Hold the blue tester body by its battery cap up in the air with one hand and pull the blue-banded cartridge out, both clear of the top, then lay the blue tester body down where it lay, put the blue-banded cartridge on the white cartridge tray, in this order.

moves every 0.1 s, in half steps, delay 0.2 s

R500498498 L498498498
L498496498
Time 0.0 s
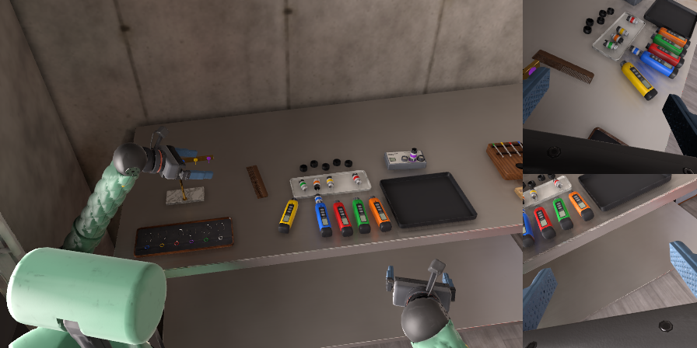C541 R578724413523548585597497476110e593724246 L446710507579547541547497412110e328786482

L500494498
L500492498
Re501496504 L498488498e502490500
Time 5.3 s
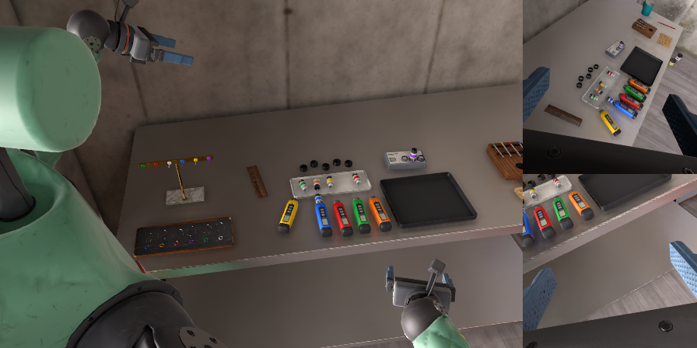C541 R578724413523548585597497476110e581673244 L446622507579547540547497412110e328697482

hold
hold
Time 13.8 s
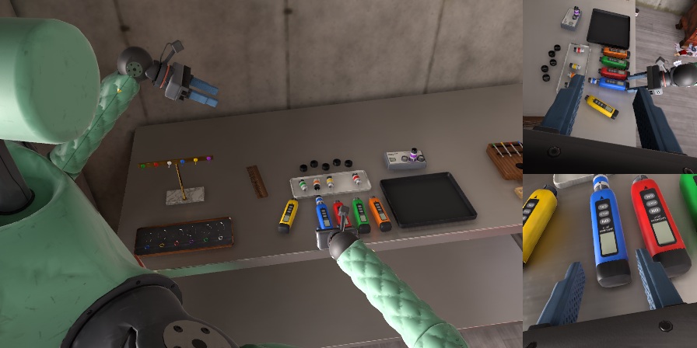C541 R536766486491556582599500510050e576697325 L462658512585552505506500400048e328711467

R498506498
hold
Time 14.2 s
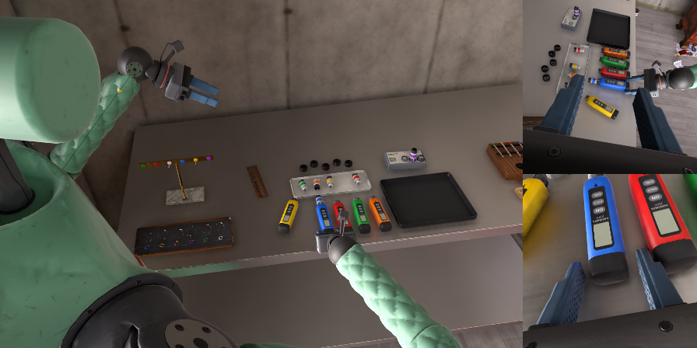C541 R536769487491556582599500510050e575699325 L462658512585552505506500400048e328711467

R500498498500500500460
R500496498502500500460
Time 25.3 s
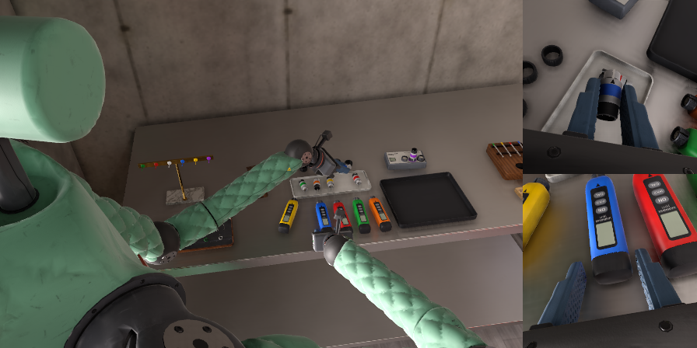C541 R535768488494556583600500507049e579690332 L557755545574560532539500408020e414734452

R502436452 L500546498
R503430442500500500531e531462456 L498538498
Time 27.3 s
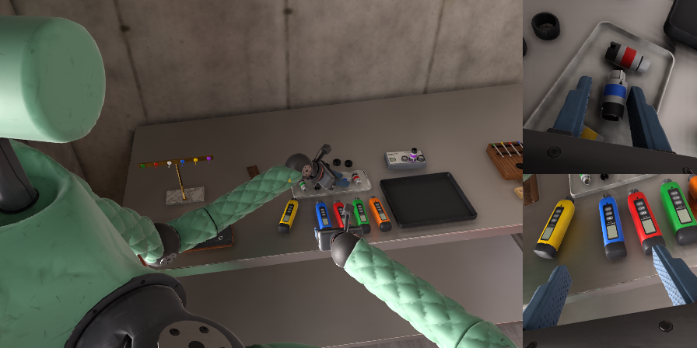C541 R536744468494556583600500507080e591676313 L557768545574559532539500408035e414734451

L490478494
L482462492
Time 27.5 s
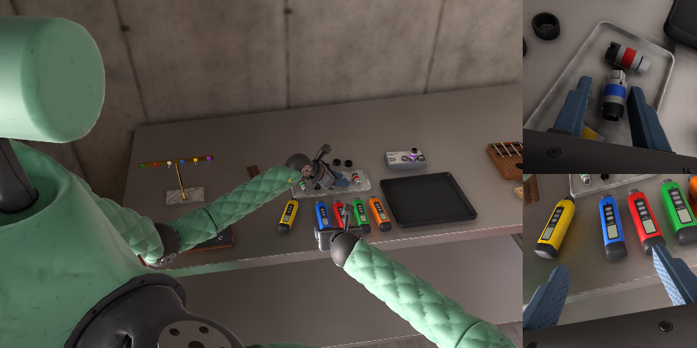C541 R536744468494556583600500507080e591676313 L557768545574560532539500408035e414734451

L475448487
L466436485e486504501
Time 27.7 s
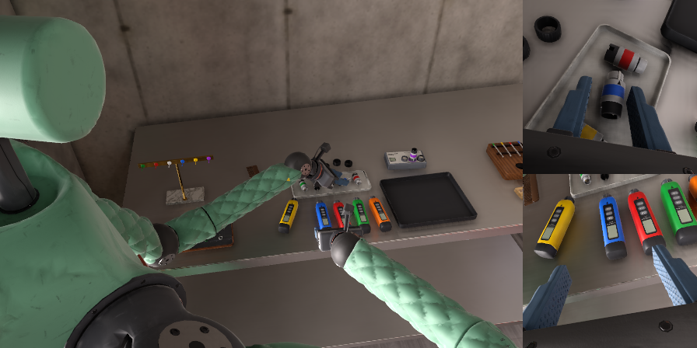C541 R536744468494556583600500507080e591676313 L556764544574559532539500408035e412735451

L462432484498500500540
L460430484500500500540
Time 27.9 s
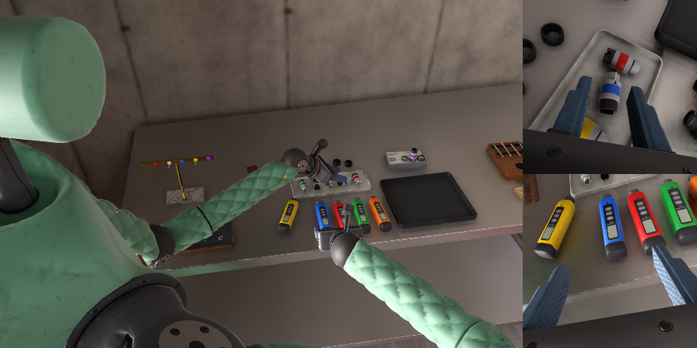C541 R536744468494556583600500507080e591676313 L552758543574559532539500408035e409736450

L461432482500500500540
L470448486500500500537
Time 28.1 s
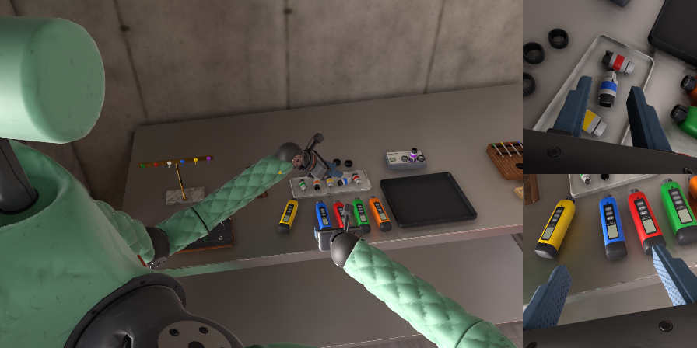C541 R536744468494556583600500507080e591676313 L549752542574560531539500408035e407736450

L480464492
L489482496
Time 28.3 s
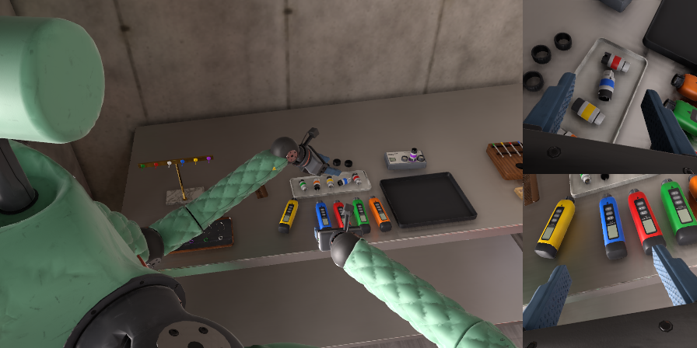C541 R536744468494556583600500507080e591676313 L545745540574560532539500408080e402737450

hold
hold
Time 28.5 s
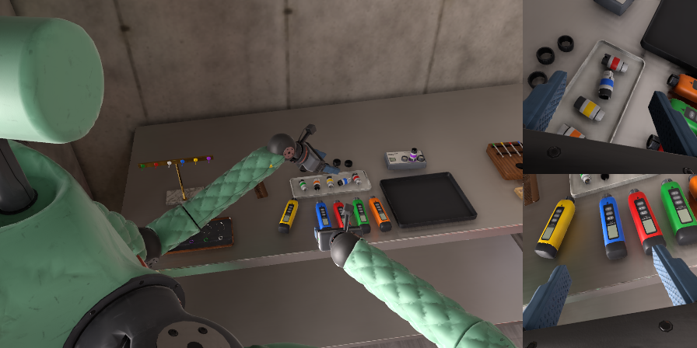C541 R536744468494556583600500507080e591676313 L544743539574560532539500408080e401737451

L499498496
hold
hold
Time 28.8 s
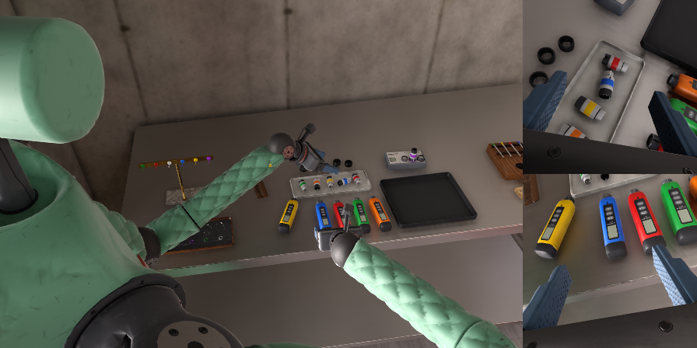C541 R536744468494556583600500507080e591676313 L544743539574560532539500408080e401737451

hold
L499498496
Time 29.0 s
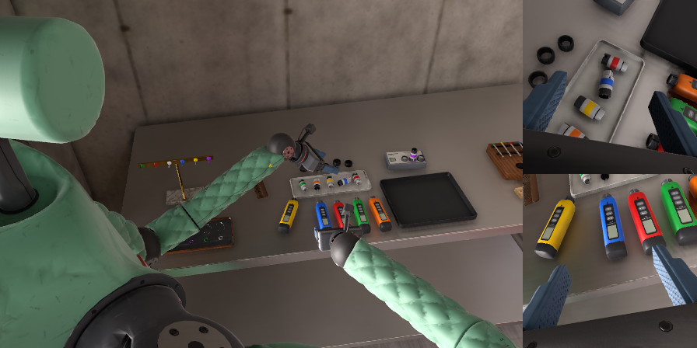C541 R536744468494556583600500507080e591676313 L544743539574560532539500408080e401737451

hold
hold
L500496498
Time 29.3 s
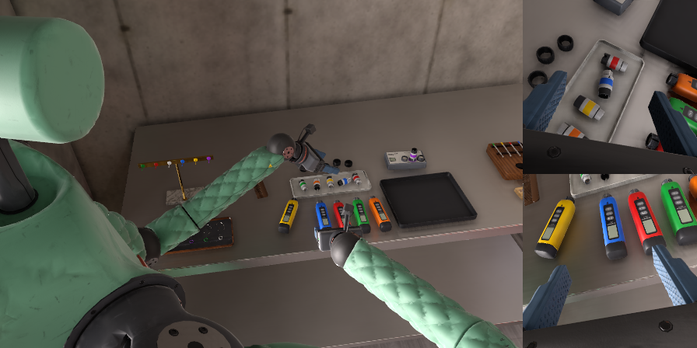C541 R536744468494556583600500507080e591676313 L544743539574560532539500408080e401737450

hold
hold
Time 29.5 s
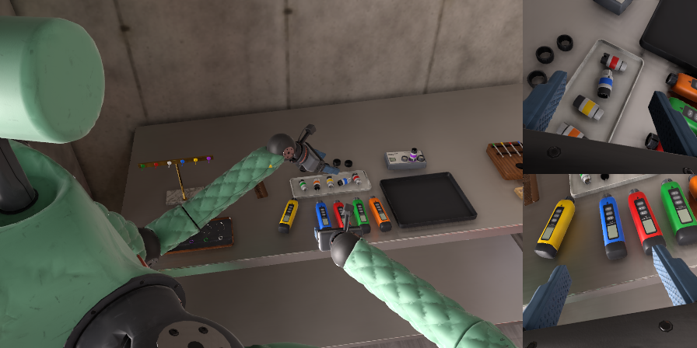C541 R536744468494556583600500507080e591676313 L544743539574560532539500408080e401737450

hold
hold
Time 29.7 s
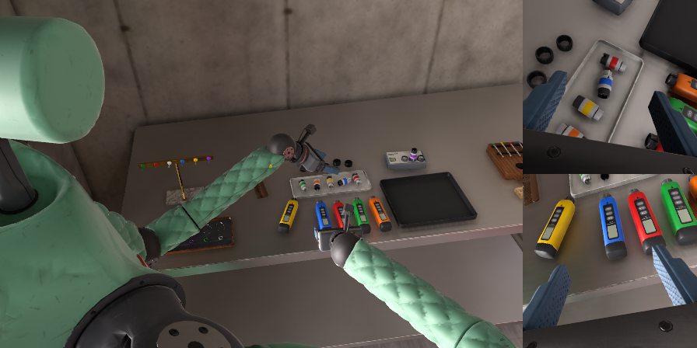C541 R536744468494556583600500507080e591676313 L544743539574560532539500408080e401737450

hold
hold
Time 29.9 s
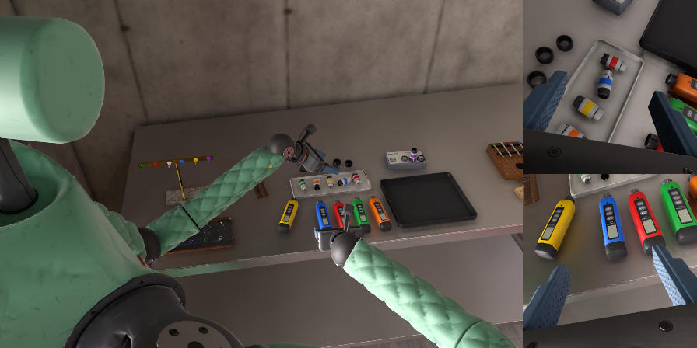C541 R536744468494556583600500507080e591676313 L544743539574560532539500408080e401737450

hold
hold
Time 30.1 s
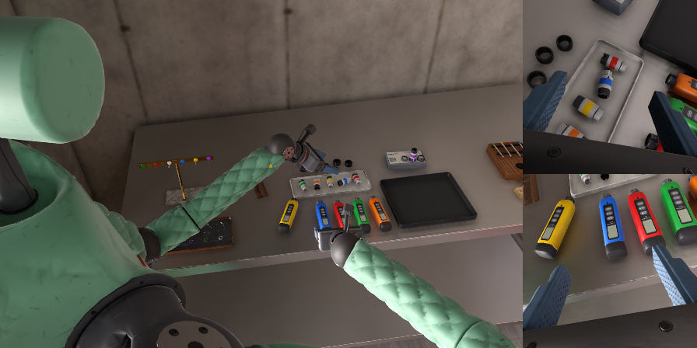C541 R536744468494556583600500507080e591676313 L544743539574560532539500408080e401737450

done
